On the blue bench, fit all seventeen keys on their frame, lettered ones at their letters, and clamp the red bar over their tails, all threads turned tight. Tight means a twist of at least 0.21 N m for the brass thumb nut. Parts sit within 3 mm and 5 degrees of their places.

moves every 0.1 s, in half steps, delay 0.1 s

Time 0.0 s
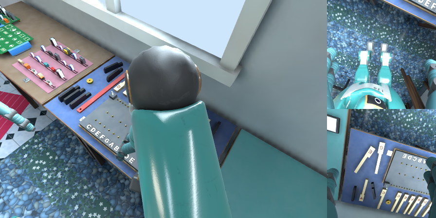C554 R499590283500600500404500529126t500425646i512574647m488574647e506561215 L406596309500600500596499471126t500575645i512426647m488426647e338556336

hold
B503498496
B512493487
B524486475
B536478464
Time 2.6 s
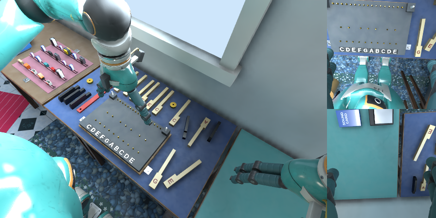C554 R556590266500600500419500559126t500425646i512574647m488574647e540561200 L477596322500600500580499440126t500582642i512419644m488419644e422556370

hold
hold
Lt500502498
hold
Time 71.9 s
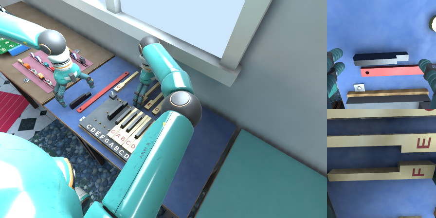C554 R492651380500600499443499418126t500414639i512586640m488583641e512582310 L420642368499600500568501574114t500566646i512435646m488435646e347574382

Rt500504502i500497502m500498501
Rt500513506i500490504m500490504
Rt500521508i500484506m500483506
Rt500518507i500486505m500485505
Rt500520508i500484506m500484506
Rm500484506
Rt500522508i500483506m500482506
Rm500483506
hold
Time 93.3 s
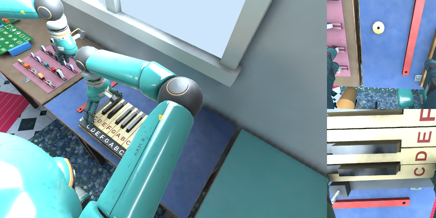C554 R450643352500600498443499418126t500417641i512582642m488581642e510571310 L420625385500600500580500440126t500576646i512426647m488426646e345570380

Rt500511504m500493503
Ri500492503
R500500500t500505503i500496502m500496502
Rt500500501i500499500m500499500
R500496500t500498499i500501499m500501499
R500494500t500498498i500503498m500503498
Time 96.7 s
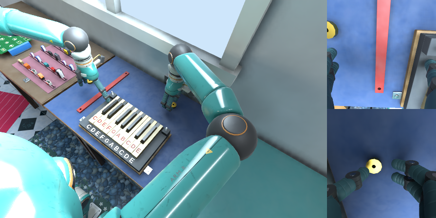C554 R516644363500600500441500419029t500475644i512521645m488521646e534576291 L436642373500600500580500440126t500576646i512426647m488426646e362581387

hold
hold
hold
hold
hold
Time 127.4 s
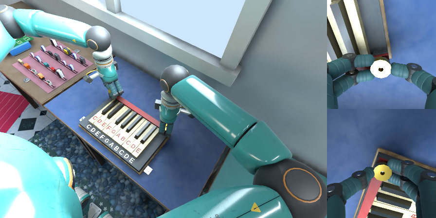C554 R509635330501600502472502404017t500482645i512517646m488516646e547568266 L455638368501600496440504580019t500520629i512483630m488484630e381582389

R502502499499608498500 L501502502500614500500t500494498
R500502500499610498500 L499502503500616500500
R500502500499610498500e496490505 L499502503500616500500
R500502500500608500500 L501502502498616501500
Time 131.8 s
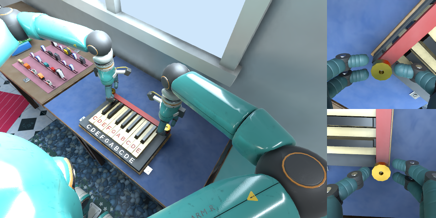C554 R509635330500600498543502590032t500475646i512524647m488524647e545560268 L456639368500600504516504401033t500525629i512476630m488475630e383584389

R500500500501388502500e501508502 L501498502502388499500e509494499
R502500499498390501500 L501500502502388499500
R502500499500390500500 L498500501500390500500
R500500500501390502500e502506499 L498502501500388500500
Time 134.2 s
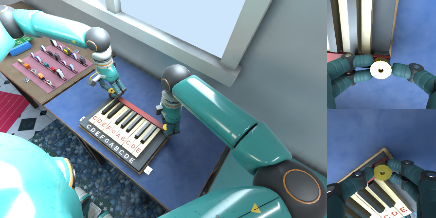C554 R509635330499600502533502406019t500481645i512516646m488519646e548569266 L455639368502600497418504557023t500521628i512482630m488481630e380582389

R500500500500522500500t500512495i500491497m500488496 L500500500500522500500t500500501i500500501m500500501
R500498500500544500500t500513495i500490497m500488496 L500500500500544500500t500496499i500503499m500503499
R500498500500572500500t500512496i500491497e498488501 L500500500500574500500t500491496i500507497m500507497
R500500500500596500500 L501500502498598501500t500488494i500509496m500509496
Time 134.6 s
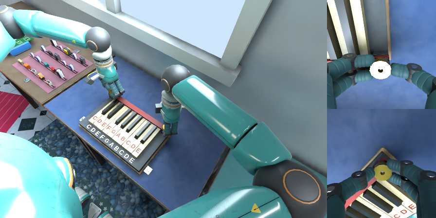C554 R509635330500600502510502401017t500482644i512515646m488518646e548569266 L455639368502600496434504575019t500519628i512483630m488482629e380583389

R500500500501608497500 L501500502498608501500i500509496m500509496
R500500500499610498500t500511496m500489497e496490505 L501500502500610500500t500490496m500509497
R500500500500610500500i500492498m500490497 L501500502500612500500t500491496i500508497m500508497
R500500500500612500500t500510496 L501500502498612501500t500492497i500507498m500507498
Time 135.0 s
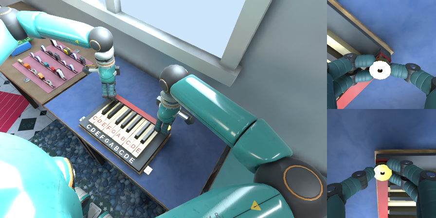C554 R510635330502600501435502424017t500482645i512516646m488518646e547567266 L455639368498600496508504600017t500518628i512484630m488482630e382584389

R500500500499610498500i500492497e496490505 L500500500498610501500t500493497
R500500500499610498500t500509497i500493498m500491497 L500500500500610500500t500494497i500506497m500506497
R500500500499610498500 L501500502500610500500i500505498m500506498e503496501
R500500500500610500500t500510496i500492497m500490496e497490502 L501502502500610500500t500495498m500505498
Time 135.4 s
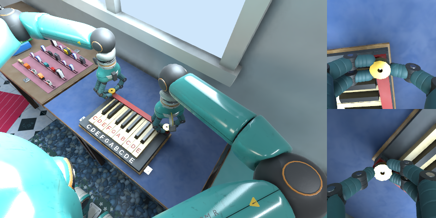C554 R510635330503600500400503497017t500482645i512516646m488518646e546565267 L455639368496600499580504560018t500518629i512484630m488482630e384584388

R500500500502610499500t500508497i500494498m500492497 L501500502498612501500
R499500503499610498500 L501500502498612501500t500496498i500504498
R499500503499610498500e496492505 L501502502500610500500
R501500502499612498500t500509497 L501502502500610500500
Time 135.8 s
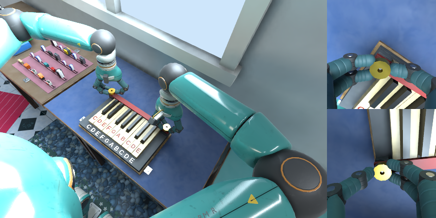C554 R509635330502600498430503571018t500481645i512515646m488517646e546564268 L455639368496600502598504481018t500518629i512484630m488482630e385584388

R501500502500610500500t500512495i500493497m500491497e497490499 L501500502498610501500
R501500502500610500500t500514495i500491497m500489497 L501502502498610501500
R501500502499610498500t500514494m500489496 L501502502499610498500
R501500502499610498500t500515494i500490497m500488496e496486498 L501500502499610498500e488494501
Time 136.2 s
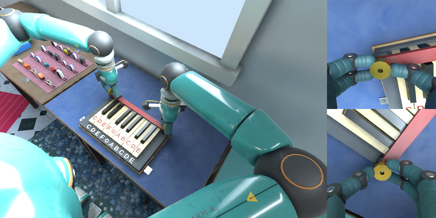C554 R509635330500600497506503600017t500482645i512515646m488517646e545562268 L455639368499600504552504415018t500519629i512484630m488482630e385584388

R501500502499610498500 L501500502498612501500
R501500502500610500500i500491497 L501500502498610501500t500494498i500504498
R501500502500610500500t500512496i500493498m500491498e498490497 L501502502500610500500
R501500502499610498500t500510497i500495498m500493498 L501502502500612500500
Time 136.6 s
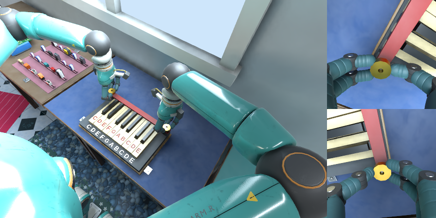C554 R509635330498600498578503563017t500482645i512515646m488517646e545560267 L455639368502600503471504404018t500519629i512484630m488483630e382584389

R501500502499610498500t500511496i500494498m500492497 L501500502498610501500
R501500502499610498500t500509497i500496499m500494498e496486498 L501500502498610501500
R503500501499610498500t500508497 L501502502499612498500
R502500499500606500500 L501502502499608498500
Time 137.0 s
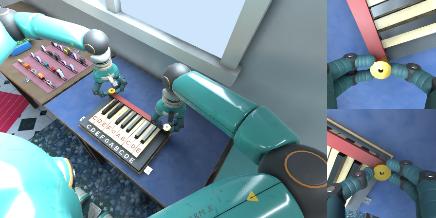C554 R509635330498600500599502485018t500481645i512515646m488517646e544557267 L455639368504600501410504457018t500519629i512484630m488483630e381584389

R502500499500584500500t500509497m500493498e496486498 L503500501498586501500e503496501
R501500502499558498500t500508497m500494498 L503500501498558501500
R501500502499532498500t500507498i500497499 L501502502500530500500
Rm500495498 L502502499500510500500
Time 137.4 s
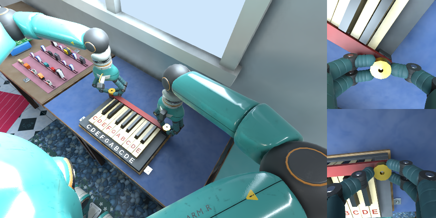C554 R509635331498600501576502435018t500481645i512515646m488517647e543555267 L455639368504600498401504512018t500519629i512484630m488483630e380584389

L502500499500502500500
hold
Rt500505498i500498499m500496499 Lt500495498i500503499m500503499
R502502499500504500500t500501500i500499500m500498500 L502502499500502500500t500498500i500501500m500501500
Rt500499500i500501500m500501500 Lt500501500i500499500m500499500
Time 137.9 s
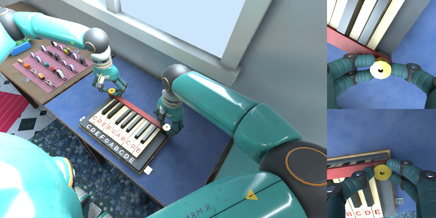C554 R509635331498600501575502434018t500481645i512516646m488518647e543554267 L455639368504600498401504514018t500519629i512484630m488483630e380584389

R500500500500484500500t500498500i500502500m500502500 L502502499500484500500t500502500i500498500m500498500
R500500500500456500500t500497500i500504500m500503500 L503502501500458500500t500503500i500497500m500497500
R500500500501426502500t500496500i500505500m500504500 L503500501500426500500t500504500i500495500m500496500
R500500500501402502500t500495500i500507500m500505500e503508501 L500500500500402500500t500505500i500494500m500495500
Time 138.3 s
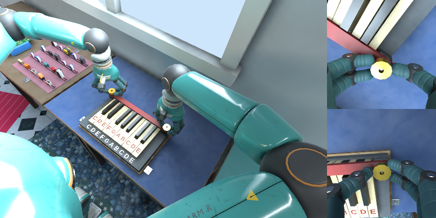C554 R509635331498600501583502444023t500479645i512518646m488520647e543555266 L455639368504600499400504500023t500521629i512482630m488481630e380584389

R499500498500392500500t500497500 L500500500502392499500t500505500i500495500
R497500499500390500500 L500500500502390499500t500502500
R500500500501390502500 L502500499500388500500e507494500
R500500500499390503500 L503500501500388500500
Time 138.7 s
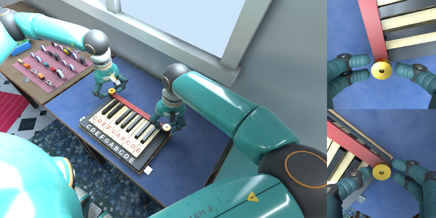C554 R509635330498600499598502519032t500475646i512524647m488524647e544558267 L455639368504600502429504430033t500527629i512476630m488476630e381585389

R500500500500390500500e501506504 L501498502502388499500
R500502500500390500500 L498500501502390499500
R500498500501390502500 L500500500500390500500
R501500497501390502500e501508502 L501502502500388500500
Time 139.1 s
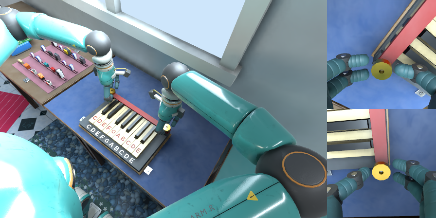C554 R509635330499600497552502585033t500475646i512524647m488525647e545560268 L455639368501600504505504400033t500526629i512476630m488476630e383584389

R502500499500390500500 L501500502500388500500
R500500500500390500500 L498500501502390499500e509494499
R500500500500388500500 L498500501502388499500
R500500500501390502500e502506499 L501500502500388500500
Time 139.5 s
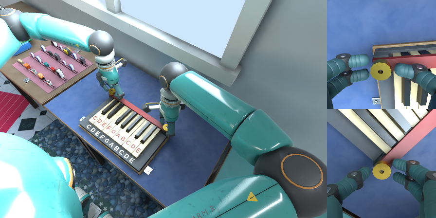C554 R509635330501600497472503596033t500475646i512524647m488525647e545563268 L455640368498600504578504437033t500526629i512476630m488476630e385584388

R502500499499390503500 L501500502500388500500
R503500501500390500500 L498500501502390499500
R501500502500390500500e502504499 L497500499502390499500
R500500500500390500500 L499500498500388500500
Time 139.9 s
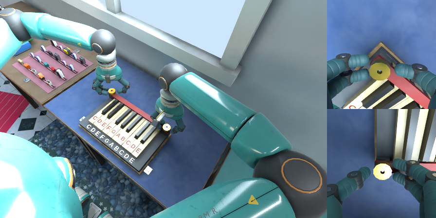C554 R510635330503600499410503544033t500475646i512524647m488525647e546565267 L455639369496600501599504516033t500526629i512476630m488476630e385584388

R498500501501390502500 L500500500500388500500
R500502500501390502500e502510496 L500502500500390500500
R500500500500388500500 L498500501502388499500
R498498501500390500500 L497500499502390499500e487492502
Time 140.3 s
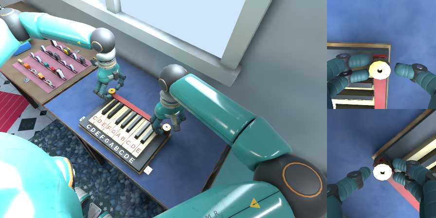C554 R510635330502600501407502463033t500475646i512524647m488525647e547566266 L455639368497600497553504584033t500526629i512476630m488476630e384584388

R498500501500390500500e503508498 L499500498500390500500
R500500500500388500500 L499498498500388500500
R501500502501388502500e504504495 L500498500500388500500
R500500500501394502500t500504500i500496500m500495500 L500502500500394500500t500494500i500504500m500504500
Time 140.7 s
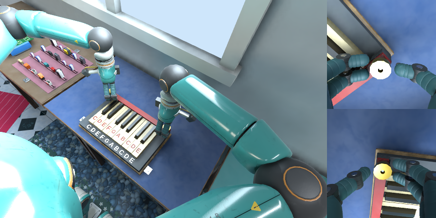C554 R509634330501600502466502406033t500475646i512524647m488525647e547568266 L455639368500600496473504596033t500526629i512476630m488476630e382583389

R500498500500416500500t500505500i500495500m500494500 L501500497500414500500t500493500i500505500m500505500
R500500500500442500500t500505500m500494500 L501498497502440499500
R500502500500468500500t500505500i500495500m500495500 L500500500500468500500i500505500m500505500
R500500500t500503499i500498499m500497499 Lt500501500i500501500m500501500
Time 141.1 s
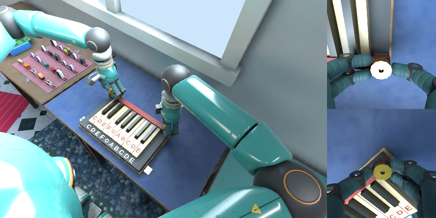C554 R509635331499600502528502404024t500479646i512520647m488520647e548570265 L455639368503600497420504560023t500521629i512480630m488480630e380583389

Rt500511496i500492498m500491497 Lt500497497i500503498m500503498
Rt500518492i500487495m500485494 Lt500492495i500507496m500506496
R500500500500504500500t500519492i500487495m500485494 L500500500500504500500t500494497i500504498m500504498
R500498500500522500500t500516493i500490496m500486495e498492501 L500500500500522500500t500497498i500503499m500502499
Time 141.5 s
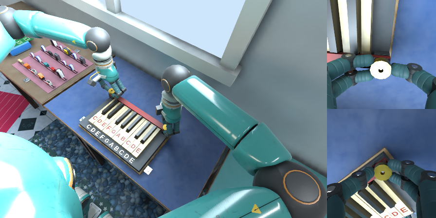C554 R509635331499600502533502406018t500482645i512517646m488518647e548570265 L455640368503600496418504557019t500519628i512482629m488483629e380583389

R500498500500544500500t500512496i500493498m500489497 L500498500500544500500t500496498i500503499m500502499
R500498500500572500500t500511496i500494498 L500498500500574500500t500495498i500504498m500503499
R500498500500598500500e497490502 L501500502500598500500e509496499
R500500500499608498500 L501500502500608500500t500493498i500507498m500506499
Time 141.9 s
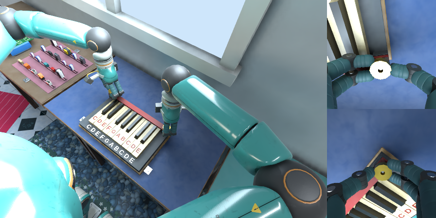C554 R510635331500600502501502400018t500482645i512516646m488518647e548569265 L455640368501600496441504581018t500519628i512483629m488484629e381584389

R500500500499608498500t500510496i500494498m500489496 L500498500500610500500
R500500500500608500500e497490502 L501500502498610501500t500493497m500507498
R500500500500610500500t500512496i500493498m500488496 L501500502498610501500t500493497m500506498
R498500501499610498500t500513495i500492497m500487495 L501500502500610500500t500495498i500505498m500505498
